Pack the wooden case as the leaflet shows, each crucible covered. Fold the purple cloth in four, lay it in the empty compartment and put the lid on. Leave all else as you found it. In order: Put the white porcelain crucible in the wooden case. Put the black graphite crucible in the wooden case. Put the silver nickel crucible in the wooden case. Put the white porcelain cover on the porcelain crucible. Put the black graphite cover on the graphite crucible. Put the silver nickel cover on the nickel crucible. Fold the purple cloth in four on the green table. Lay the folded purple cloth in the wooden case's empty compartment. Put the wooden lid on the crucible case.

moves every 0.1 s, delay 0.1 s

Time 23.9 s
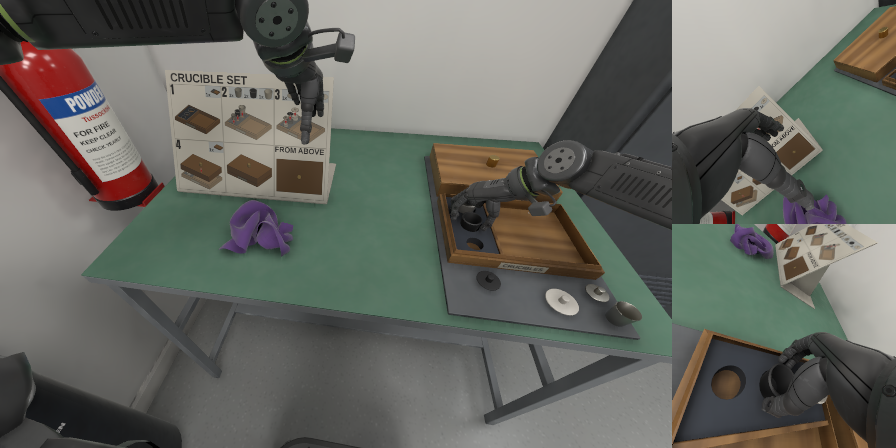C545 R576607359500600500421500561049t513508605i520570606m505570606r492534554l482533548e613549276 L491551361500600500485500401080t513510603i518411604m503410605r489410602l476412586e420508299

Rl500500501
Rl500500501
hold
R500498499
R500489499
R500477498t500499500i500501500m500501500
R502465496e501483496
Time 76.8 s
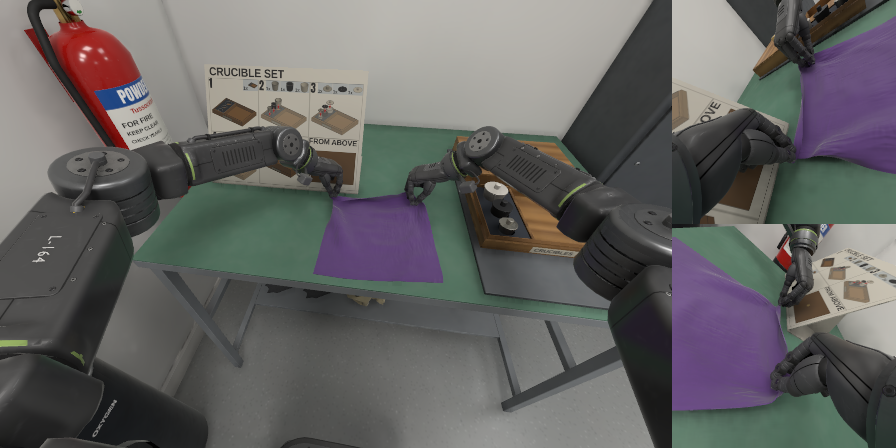C545 R549611381492600504412491547000t514533605i520539604m506542607r491536548l481534544e586560297 L498611388507600504415508448000t514463605i519456605m506454607r492464548l481465544e429555318

hold
R500499498 L500499499
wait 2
R499491493 L499490493
R499482486 L498480486
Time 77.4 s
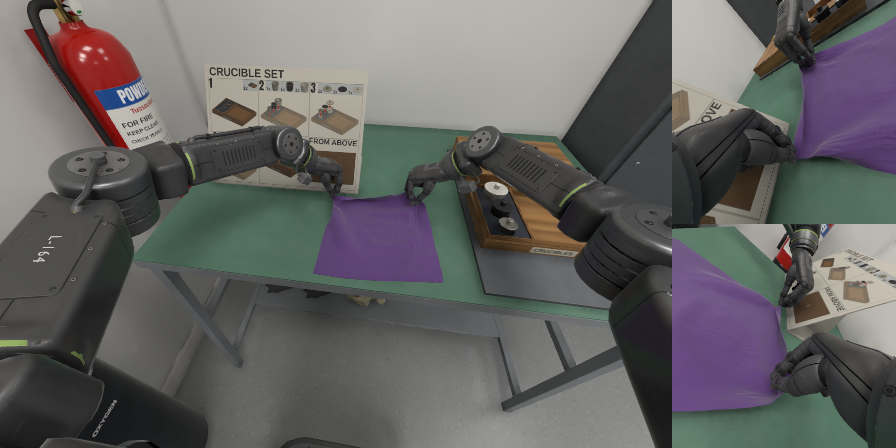C545 R549611380492600504412491547000t514533605i520539604m506542607r491536548l481534544e586560297 L498611388507600504415508448000t514463605i519456605m506454607r492464548l481465544e429555318

R499473477501499500500e527481486 L498469477e483474494
R498470470502499499500 L497464470501500500500
R498473463502498498500 L497467463502500501500
R497479458503496497500 L496475456503500501500
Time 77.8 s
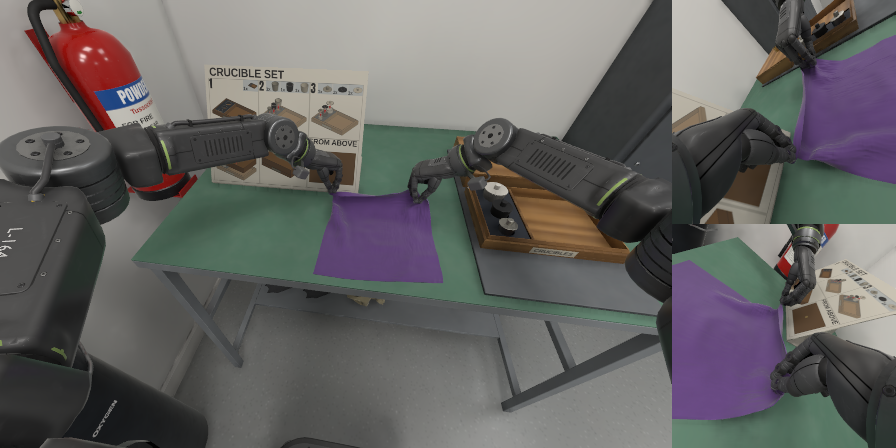C545 R549604374493600505412491547000t514533605i520539604m506542607r491536548l481534544e595555292 L497603382507600505415509448000t514463605i519456605m506454607r492464548l481465544e423547316

R496486453505495496500 L495485450505501502500
R495493450506494496500e531488471 L495493445506501502500
R495499449506493495500e527489472 L495500443506501502500
R496504452506493495500e522492475 L495505444506501502500
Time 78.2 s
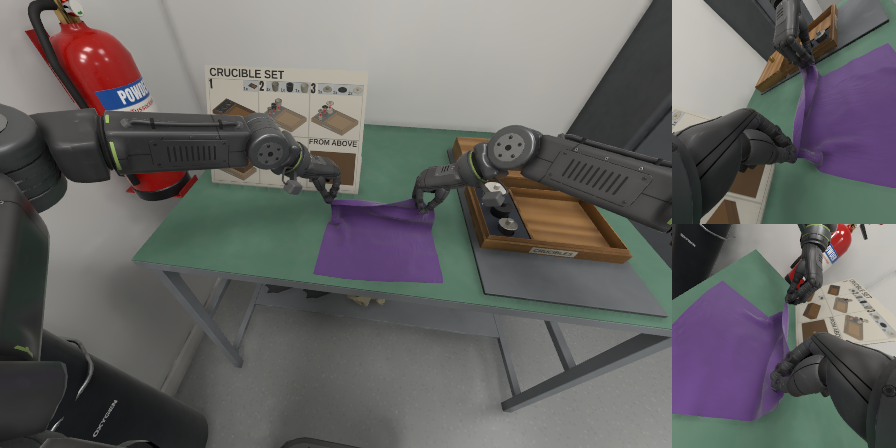C545 R548598358498599512409493541000t513533605i520539604m506542607r491536548l481534544e607549283 L496596364505599512415510449000t514463605i519456605m506454607r492464548l481465544e413538310

R496510457505494496500e518496478 L496510452505501502500
R497513463505496497500 L497514461505501502500
R497516469504497498500 L497518469504501501500
R498519473504498498500 L498521473504501500500e493514498
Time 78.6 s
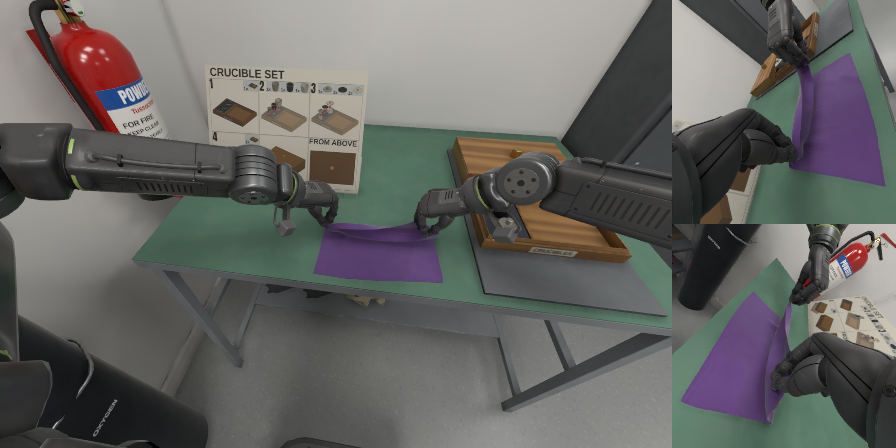C545 R547601344502598519407495535000t513533605i520539604m506542607r491536548l481534544e614546274 L494600349503598519414512451000t514463605i519456605m506454607r492464548l481465544e406537306

R498522477504499498500 L498525476504500500500
R498523479504499499500 L498527478503500500500
R498523481 L498526481503500499500
R498520484502500500500 L498522484503500499500
